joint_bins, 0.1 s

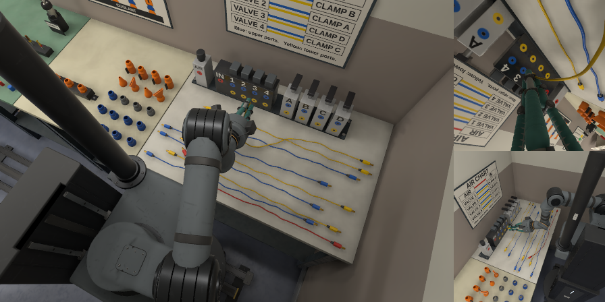R joints -6 -103 73 106 34 -75 111, 81 593 100, -10 90 -42, 4 -41 -91, 15. Torso joints 875. Base. Camera 304 59 979, -22 35 -91, 90 43 -5

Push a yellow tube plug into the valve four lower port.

126 126 136 121 144 126 127 0 128 128 128 128
